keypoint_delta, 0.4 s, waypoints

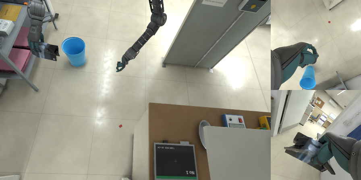R -469 888 658, -3 98 -21, -18 -21 -96, 30, tips 15 23 124, 21 67 125, 4 68 125, -13 63 123. L -8 1191 760, -89 46 -2, -46 -89 -2, 0, tips 33 -78 94, 28 -110 121, 6 -40 64, -10 -37 59. Base. Camera 1910, 13 90 42, 99 -15 0

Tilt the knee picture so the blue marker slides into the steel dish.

R500500500497496486503503515t500507499i501497500m500497499r500500500 L500499500500501500500501500t499500500i500500500m500500500r500500500 B503501507
